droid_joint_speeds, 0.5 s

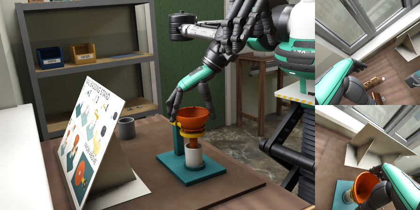R joints 102 29 -96 113 57 -100 113, 483 -53 182, 1 0 -100, 86 -51 0, 91, tips 14 -6 125, 21 102 125, 4 98 125, -12 96 121, -28 96 106. L joints 107 52 -66 114 75 -98 57, 491 160 384, 0 0 -100, -100 0 0, 96, tips 15 12 123, 21 -106 124, 4 -106 125, -13 -107 122, -28 -104 102. Torso joints 230. Camera 899 564 445, -43 -85 -29, -88 47 -8

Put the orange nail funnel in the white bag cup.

[-0.04, 0.00, -0.03, 0.00, -0.04, 0.02, 0.02, 0.20, 0.000, 0.000, 0.000, 0.000, 0.000, 0.000, 0.000, 0.000, 0.000, 0.000, 0.000, 0.000, 0.000, 0.000, 0.000, 0.00, 0.00, 0.00, 0.00, 0.00, 0.00, 0.00, 0.00, 0.000, 0.000, 0.000, 0.000, 0.000, 0.000, 0.000, 0.000, 0.000, 0.000, 0.000, 0.000, 0.000, 0.000, 0.000, 0.000]
